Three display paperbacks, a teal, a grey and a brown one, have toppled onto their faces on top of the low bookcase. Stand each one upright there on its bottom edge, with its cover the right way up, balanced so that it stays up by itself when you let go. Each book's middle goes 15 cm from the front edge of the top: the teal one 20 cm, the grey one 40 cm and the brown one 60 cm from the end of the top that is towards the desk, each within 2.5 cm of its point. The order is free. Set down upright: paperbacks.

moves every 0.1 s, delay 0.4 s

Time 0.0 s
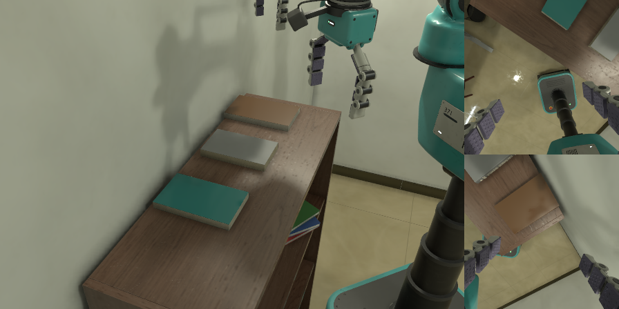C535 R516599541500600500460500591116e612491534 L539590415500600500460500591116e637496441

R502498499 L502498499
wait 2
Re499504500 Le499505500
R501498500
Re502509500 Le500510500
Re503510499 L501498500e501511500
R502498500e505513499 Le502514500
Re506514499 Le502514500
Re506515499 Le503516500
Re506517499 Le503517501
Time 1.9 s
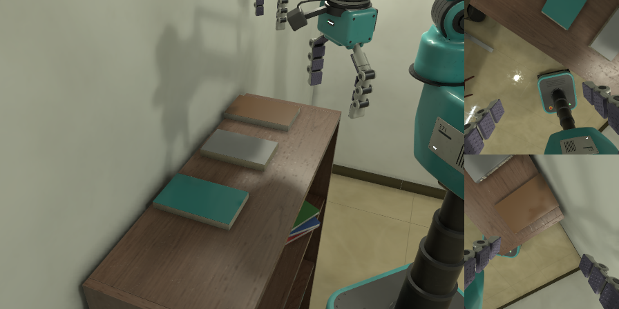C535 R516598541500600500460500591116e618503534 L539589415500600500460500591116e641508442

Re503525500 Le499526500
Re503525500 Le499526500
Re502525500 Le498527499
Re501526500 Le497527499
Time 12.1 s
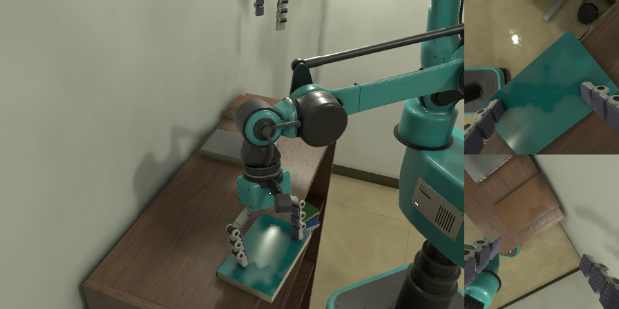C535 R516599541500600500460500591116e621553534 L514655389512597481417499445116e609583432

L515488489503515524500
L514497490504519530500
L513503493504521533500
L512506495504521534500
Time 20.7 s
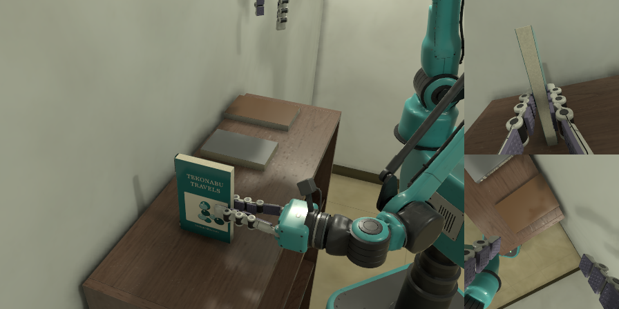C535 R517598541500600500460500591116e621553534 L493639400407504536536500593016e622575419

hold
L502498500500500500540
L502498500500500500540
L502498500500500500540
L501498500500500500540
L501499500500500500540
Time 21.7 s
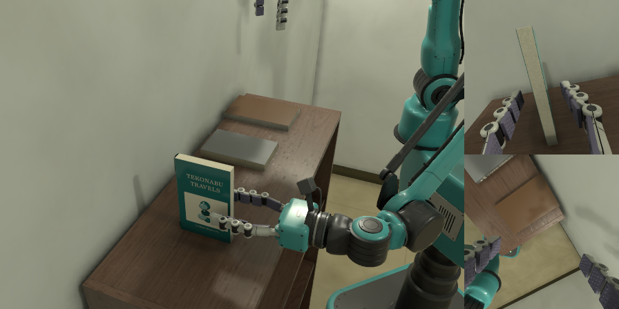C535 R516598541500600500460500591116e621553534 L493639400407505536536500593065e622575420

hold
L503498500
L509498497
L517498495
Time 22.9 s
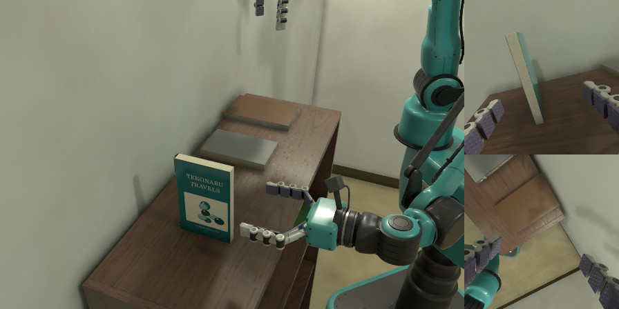C535 R516598541500600500460500591116e621553534 L508639402409511540540504591116e629570420

L505508569476524482500
L496507569476523482500
L488506567476523483500
L482506567477522483500
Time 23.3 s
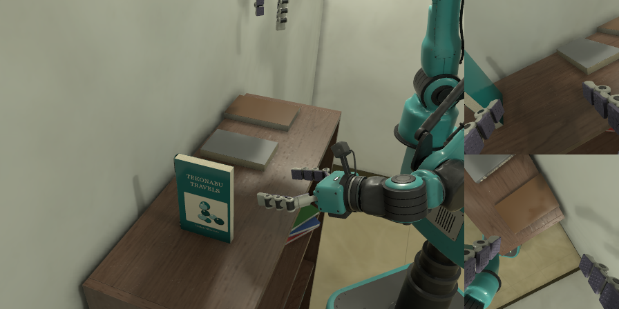C535 R516598541500600500460500591116e621553534 L518642423424538553562514577116e639561430

L477505564477522483500
L473504562477522484500
L470503558478521484500
L469503554480520486500
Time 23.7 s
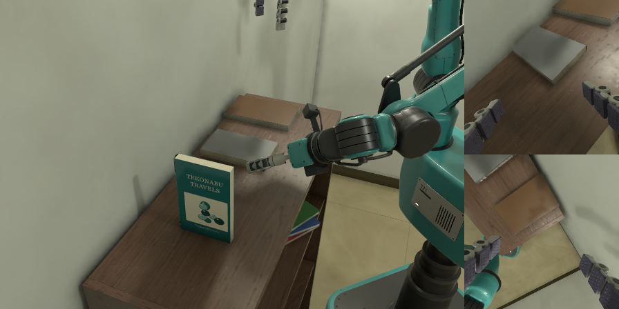C535 R516598541500600500460500591116e621553534 L516645444448564556581517556116e639560439

L475502543484516488500
L481501531488511492500
L491499516493506496500
L497498507
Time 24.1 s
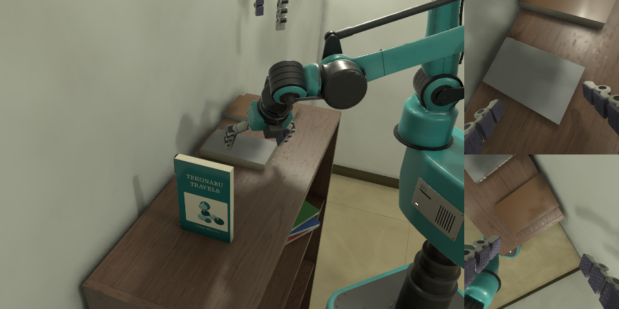C535 R516599541500600500460500591116e621553534 L505647468482588544596508525116e624567446

hold
hold
hold
hold
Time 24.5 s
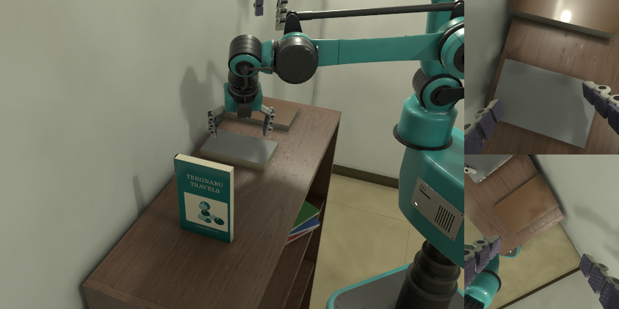C535 R516599541500600500460500591116e622553534 L498648478496595532599500511116e608580453

L501498499500500500500
L502500499
L502503498
L501508498
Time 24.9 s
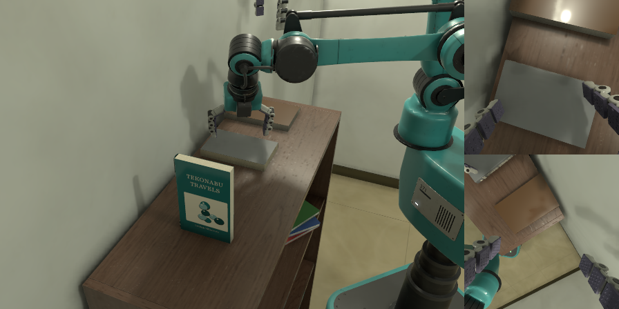C535 R516599541500600500460500591116e622553534 L498648478496595532599500511116e608581454

L501512498
L501513498
L501512499
L503509497500499500500
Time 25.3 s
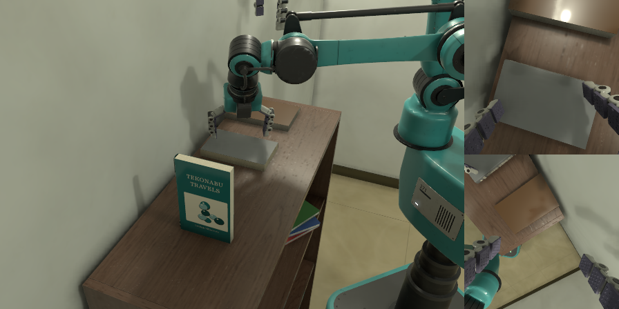C535 R516598541500600500460500591116e621553534 L498649478496595532599500511116e608581454

L507504494500498500500
L512502487500494500500
L518502477500488500500
L520502469500482500500
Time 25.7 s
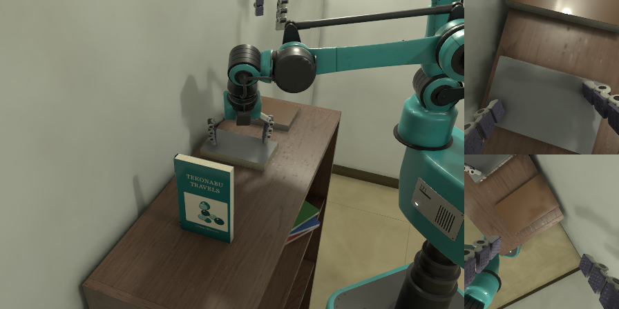C535 R516599541500600500460500591116e621553534 L498654478496595532599500511116e607581453

L521502463500477500500
L519502460500473500500
L518502457500471500500
L517502456500470500500
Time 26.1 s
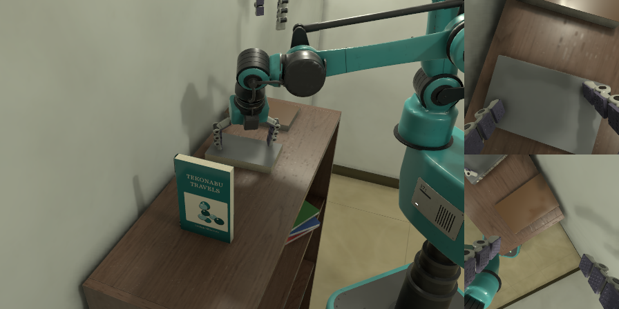C535 R516598541500600500460500591116e621553534 L502654473493595532598500520116e611578452

L517502454500470500500
L518502454500469499500
L518502454500469500500
L518502454500469500500
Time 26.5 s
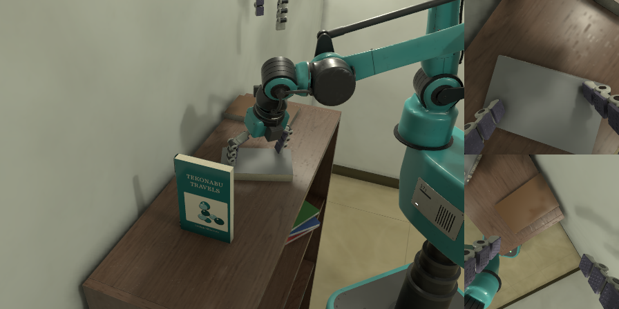C535 R516599541500600500460500591116e621553534 L508654461484594529587500549116e621569449

L518502454499469500500
L518502454499470499500
L518502455499471499500
L516502460500474500500
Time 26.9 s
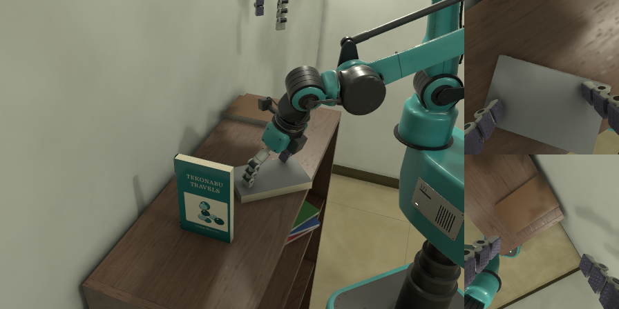C535 R516599541500600500460500591116e621553534 L514654446475594521564500577116e630563446

L512502470500479500500
L509502480500486500500
L505502489
hold
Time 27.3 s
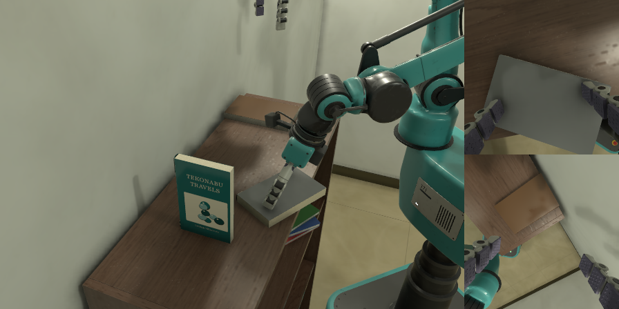C535 R516598541500600500460500591116e621553534 L520654431470595511534500594116e637560444

hold
hold
L502496496
L504491495
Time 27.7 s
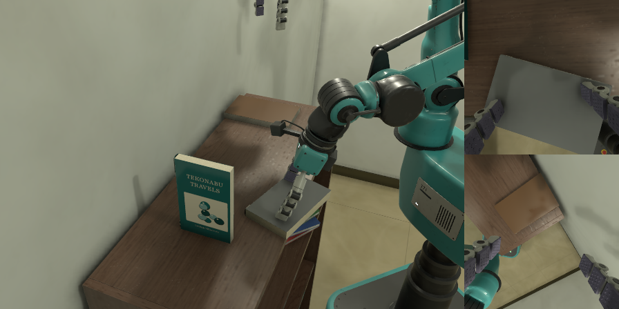C535 R516599541500600500460500591116e621553534 L523654425468595507519499598116e640559443

L510483491502498501500
L517477488507497501500
L523480485515495502500
L525487484524493502500
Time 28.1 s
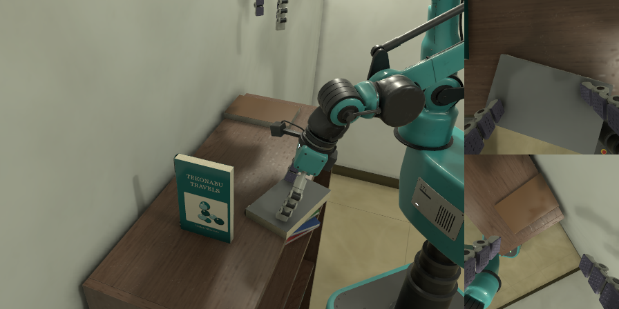C535 R516599541500600500460500591116e621553534 L523654425468595507519499598116e640559443

L523497486531491503500
L519503489535489504500
L516507492537489504500
L515508494538489504500
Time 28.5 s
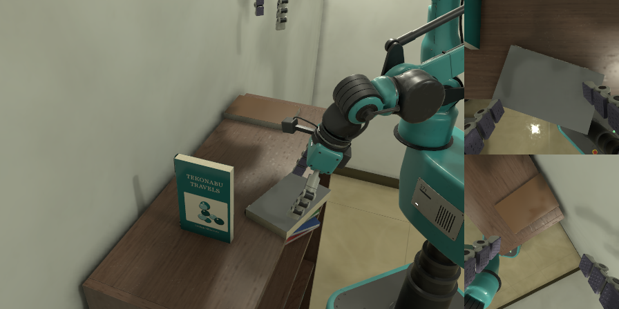C535 R516598541500600500460500591116e621553534 L528648421466593515515489598116e645557443

L514509495539489504500
L512510496539489504500
L510510497538489503500
L508510498538489503500
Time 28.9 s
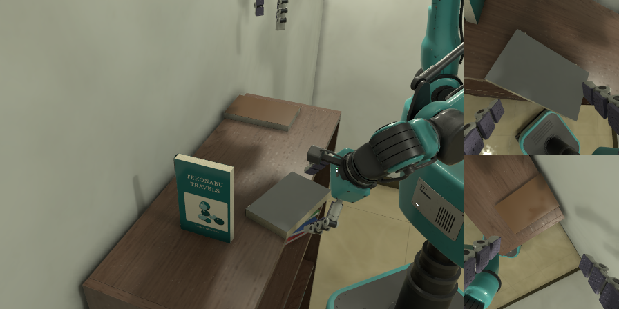C535 R516598541500600500460500591116e621553534 L535649417458578546505451587116e646557436

L506509500538489503500
L504508502538489504500
L499506505534490503500
L496505507530492503500
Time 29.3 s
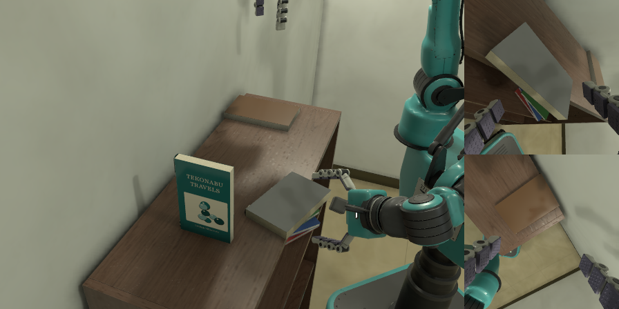C535 R516598541500600500460500591116e621553534 L538653416445548569498418557116e639563425

L493503509521494502500
L494501509513496501500
L496499506506498501500
hold
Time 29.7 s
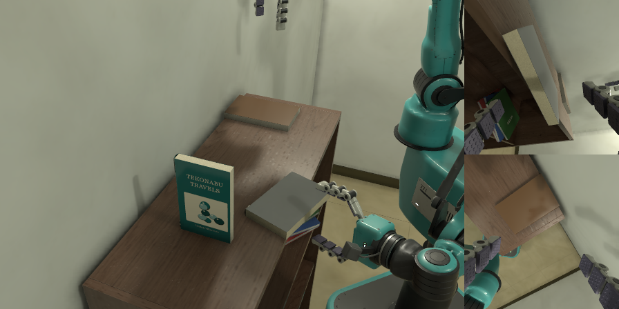C535 R516598540500600500460500591116e621553534 L539656417434513574498401516116e630574413

L500499501
hold
hold
hold
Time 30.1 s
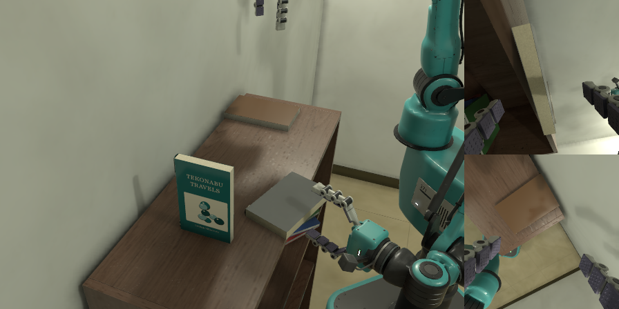C535 R516598541500600500460500591116e621553534 L536657419430500572500400500116e623580409

hold
L501498500500500500460
L501498500500500500460
L501498500500500500460
hold
L501499500500500500460
L501499500500500500460
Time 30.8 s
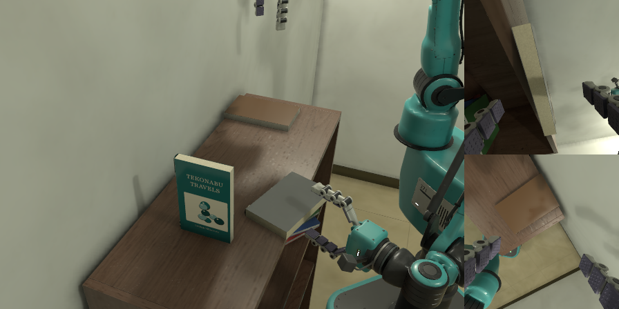C535 R516598541500600500460500591116e621553534 L536657419430500572500400500116e623581409

L501499500500500500460
L502498500500500500460
L502498500500500500460
L501498500500500500466
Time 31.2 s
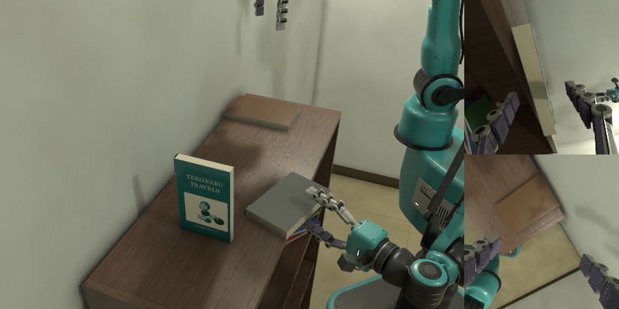C535 R516598541500600500460500591116e621553534 L536657419430500572500400500075e623581409

hold
hold
L501497501
L501493501499500501500
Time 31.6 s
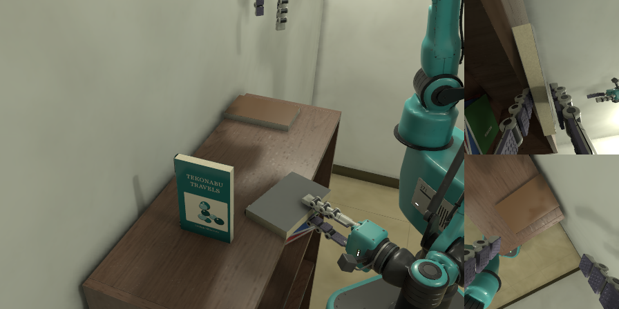C535 R516598541500600500460500591116e621553534 L536657419430500572500400500020e623581409

L499487504496499503500
L496480507491498507500
L492475512484497511500
L488473517479496514500
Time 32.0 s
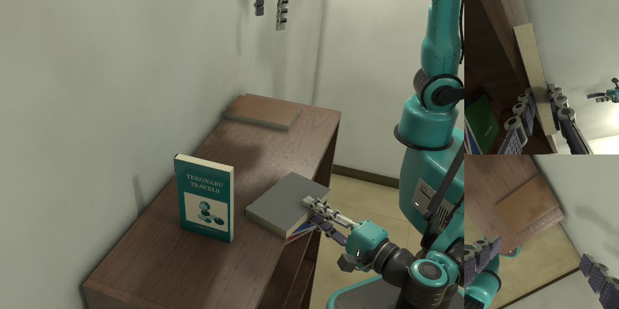C535 R516598541500600500460500591116e621553534 L536657419430500572500400500020e623581409

L486472520475495517500
L485473521473495518500
L485475521472495518500
L485478520472495518500
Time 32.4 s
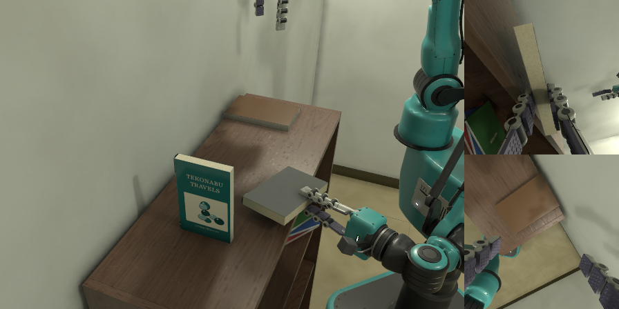C535 R516598541500600500460500591116e621553534 L534651422429504570507401513020e626575413

L485481520472494518500
L485484520472495519500
L484487520473495519500
L484491520473495518500
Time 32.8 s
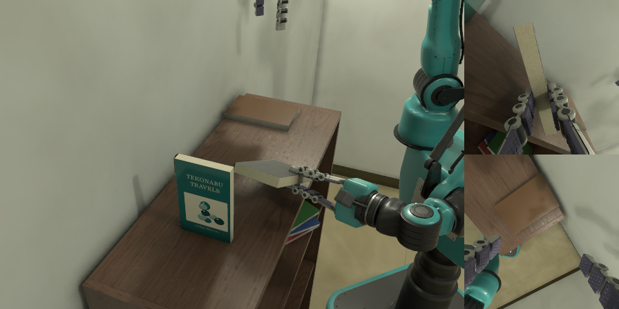C535 R516598541500600500460500591116e621553534 L528643429424512563524414545020e633566424

L484495520472495518500
L484498520472495518500
L485501519472495518500
L485503518474495517500
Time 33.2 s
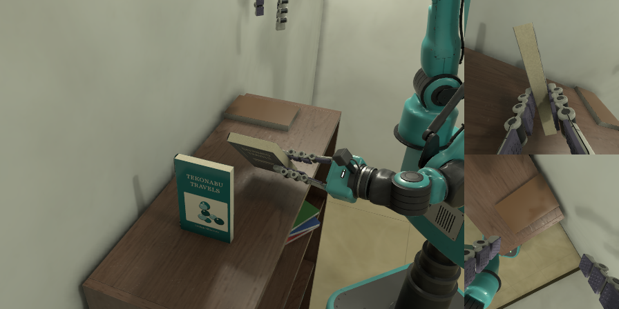C535 R516598541500600500460500591116e621553534 L522638436417516554536440572020e639561433

L487503515477495515500
L490502511483497511500
L495501507489498507500
hold
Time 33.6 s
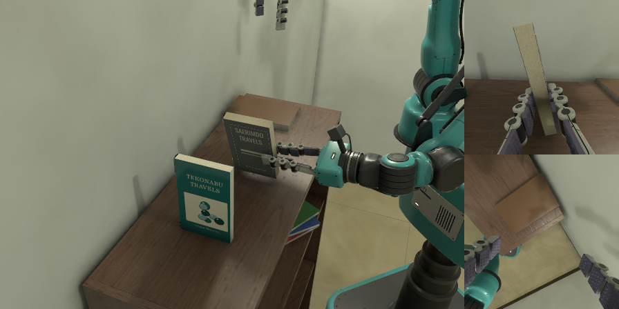C535 R516598541500600500460500591116e621553534 L516638442411515543539476589020e639559438

hold
L501498500500500501500
hold
hold
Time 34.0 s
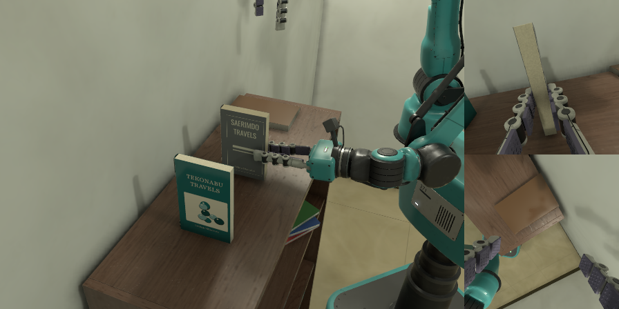C535 R516599541500600500460500591116e621553534 L512639446408513537537499593020e636561441

hold
L502499499
L502501499
L502503499
L502505500
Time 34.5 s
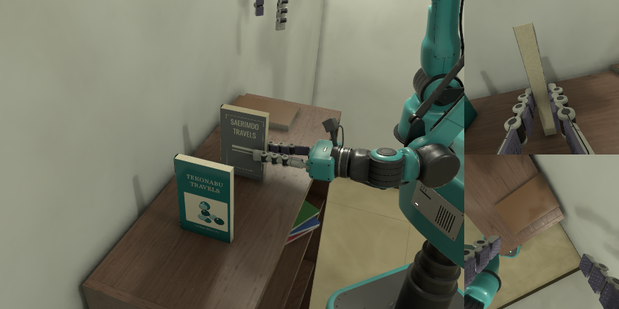C535 R516599541500600500460500591116e621553534 L512639447408512537537500593020e636561441

L502505500
L501504500
L502498500
L501498500
hold
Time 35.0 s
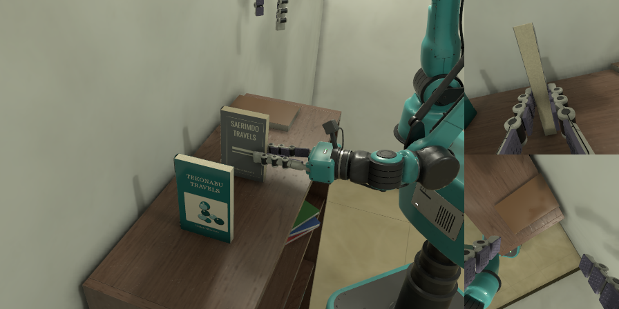C535 R516599541500600500460500591116e621553534 L512641446408512537537500593020e634561440

hold
hold
hold
L501498499500500501540
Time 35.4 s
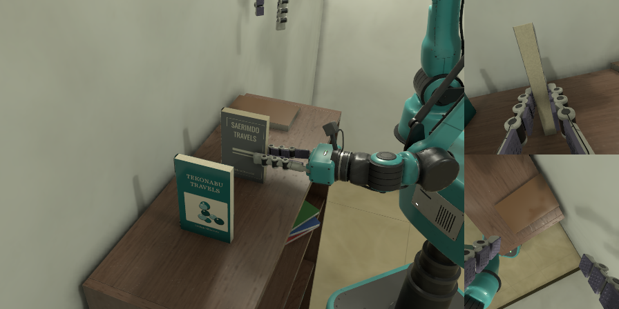C535 R516598541500600500460500591116e621553534 L512642446408512536537500593020e634562440

L501498499500500500540
L501498499500500500540
L502498500500500500540
L502498500500500500540
L502499500500500500540
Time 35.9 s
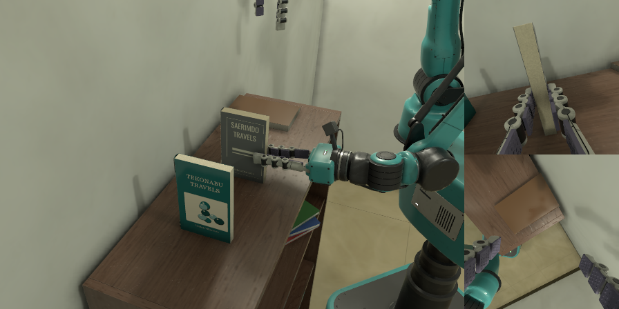C535 R516598541500600500460500591116e621553534 L512641447408512537537500593020e634562440

L501499499500500500540
L501499499500500501539
L501498499
hold
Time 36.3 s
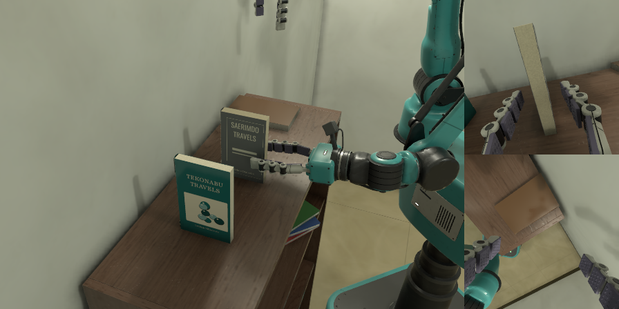C535 R516598541500600500460500591116e621553534 L512641447408512537537500593061e634562440

hold
hold
hold
L506498498
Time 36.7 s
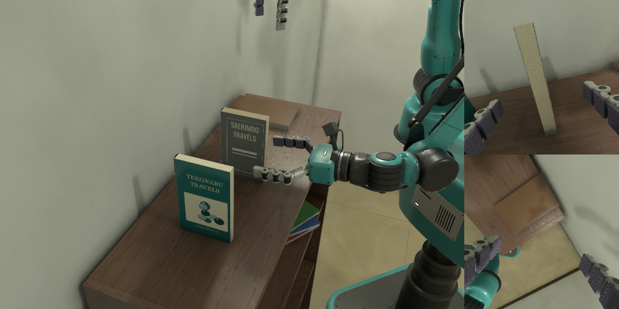C535 R516599541500600500460500591116e621553534 L512642446408512537537500593116e633562440

L514497495
L527497496499501499500
L539498501498502498500
L546502515496506497500
L546506532493510494500
L541509548488515491500
L535510559484519488500
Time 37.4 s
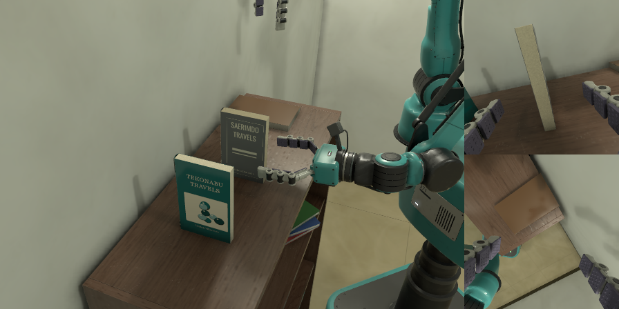C535 R516599541500600500460500591116e621553534 L515641446408512537537500593116e636561440

L528509565482523487500
L520507568480525485500
L509504569479526484500
L499502570479526484500
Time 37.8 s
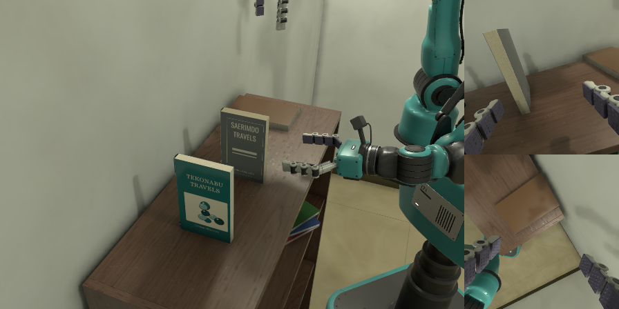C535 R516598541500600500460500591116e621553534 L530643455413521544546504589116e645556443

L489500568480526485500
L480500567481525485500
L473499564482524486500
L467500562482522487500
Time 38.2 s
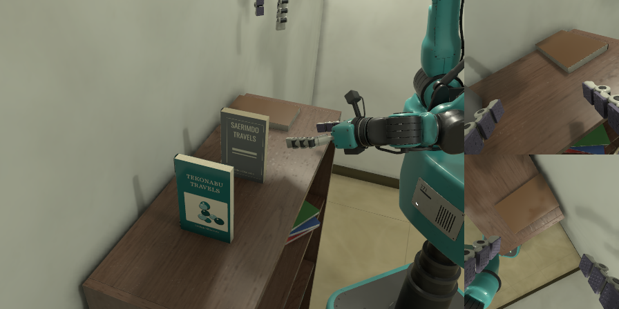C535 R516598541500600500460500591116e621553534 L537646478433546558570512570116e656553449

L465500558484520488500
L464500554485518489500
L469500545489515491500
L476500533492511494500
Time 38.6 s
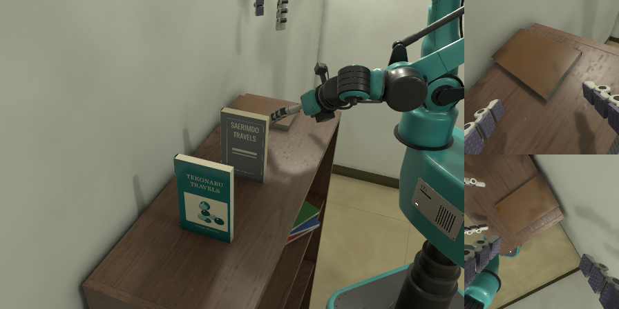C535 R516598541500600500460500591116e621553534 L530647501463571560590511543116e647556454

L486500520496507497500
L495499508498503499500
hold
hold
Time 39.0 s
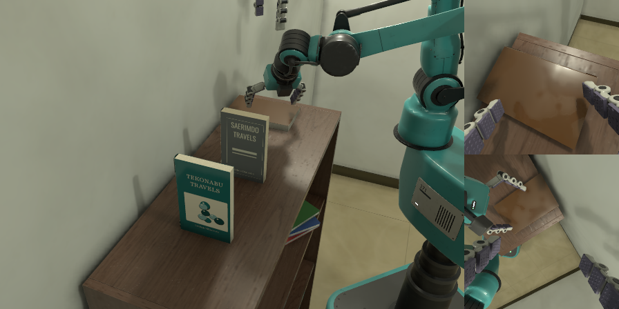C535 R516599541500600500460500591116e621553534 L519648518485584553597503522116e626567463

hold
hold
hold
hold
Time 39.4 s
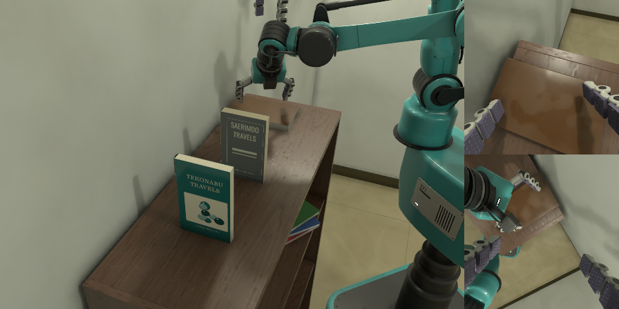C535 R516598541500600500460500591116e622553534 L513648525493587548599500514116e619572466

L500498499
hold
L500498499
hold
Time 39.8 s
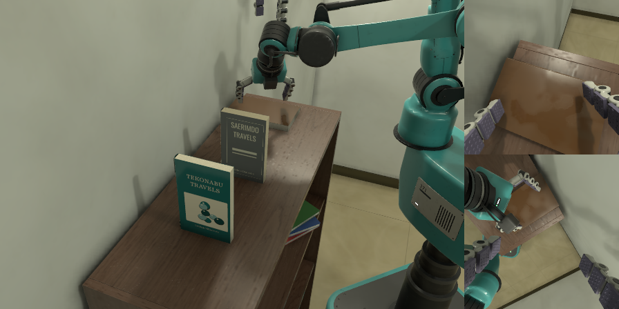C535 R516599541500600500460500591116e621553534 L513648525493587549599500514116e619572466

hold
L502504499
L503511499
L503517499
L503517499
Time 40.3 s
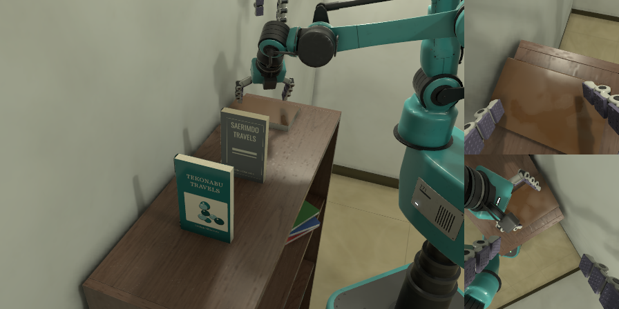C535 R516599541500600500460500591116e621553534 L513648525493587549599500514116e619572466

L506511496500498500500
L511505491500496500500
L517502481500491500500
L521502472500486500500
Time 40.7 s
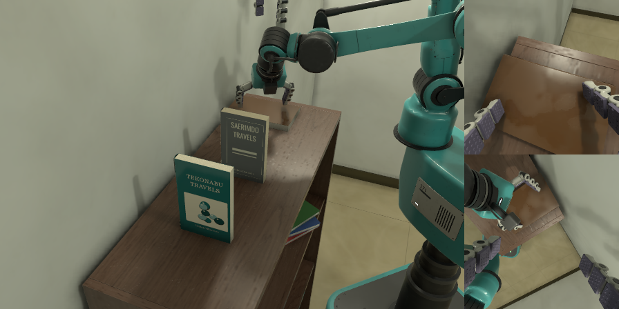C535 R516599541500600500460500591116e621553534 L513652525493587549599500514116e618573466

L522502464500480500500
L521502458499476500500
L520502454499473500500
L520502453499472500500
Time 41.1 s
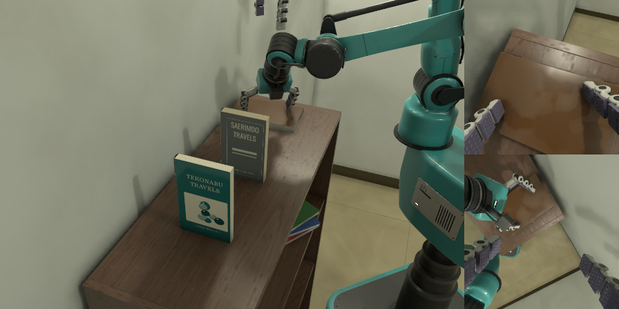C535 R516598541500600500460500591116e621553534 L517654522490587549598500521116e621570465

L519502452499471500500
L519502452499471500500
L519502452499472499500
L519502451500472500500
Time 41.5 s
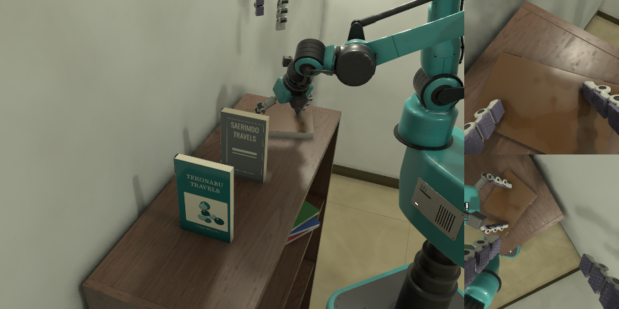C535 R516599541500600500460500591116e621553534 L524654508477587544588500547116e633562460

L519502452500472500500
L519502452500471500500
L519502453499472499500
L518502456499474499500
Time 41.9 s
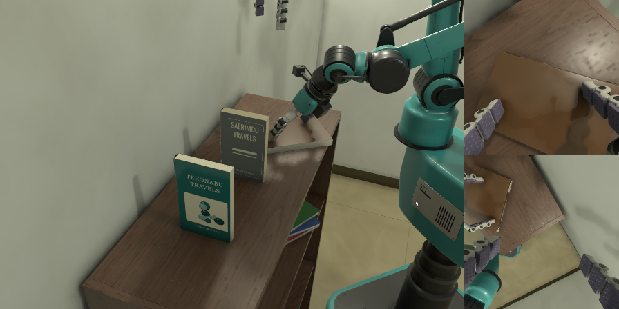C535 R516598541500600500460500591116e621553534 L530654493464587534568500573116e646556456

L515502464499479499500
L511502474499484500500
L507502485
hold
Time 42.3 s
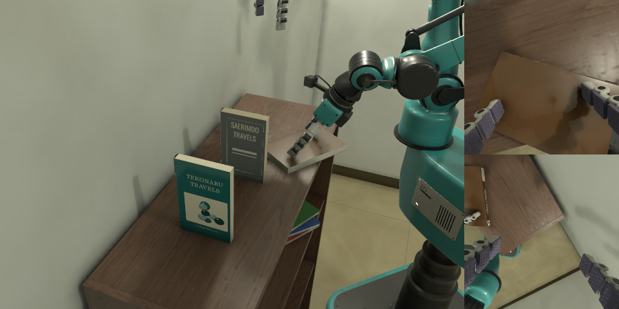C535 R516598541500600500460500591116e621553534 L537654478455587521541500591116e657553453

hold
hold
L502497495500499499500
L504491493502499499500
